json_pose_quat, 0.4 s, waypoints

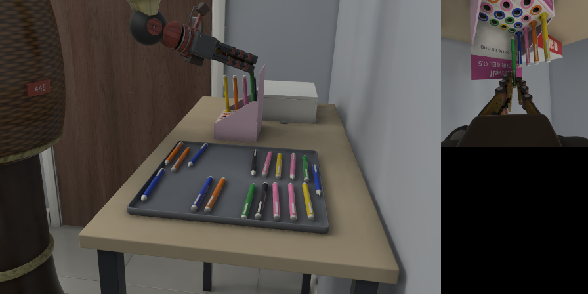R 534 372 187, 58 74 -33, -79 62 0, 9. Base. Camera 893 -656 347, -36 87 -34, 92 39 2
{"arm": {"position": [0.534, 0.372, 0.187], "rotation": [0.519, -0.359, 0.733, 0.251], "gripper": 0.009}, "base": [0.000, 0.000, 0.000]}

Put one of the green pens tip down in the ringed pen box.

{"arm": {"position": [0.539, 0.377, 0.166], "rotation": [0.522, -0.361, 0.732, 0.249], "gripper": 0.000}}
